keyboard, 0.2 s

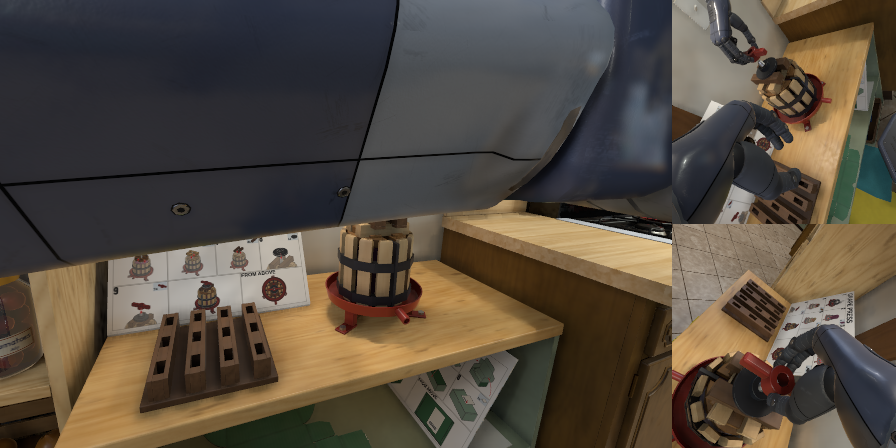R 100 63 708, 0 100 0, -93 0 -38, 26, tips 15 24 124, 24 65 125, 6 65 125, -11 42 56, -22 42 51. L -16 41 400, 0 100 0, -39 0 -92, 32, tips 15 -24 124, 24 -70 125, 6 -70 125, -10 -40 66, -21 -39 59. Base. Camera 383, 1 23 97, 100 -4 0

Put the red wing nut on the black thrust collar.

R> a2 f4 k1 l1 x15 L> x1
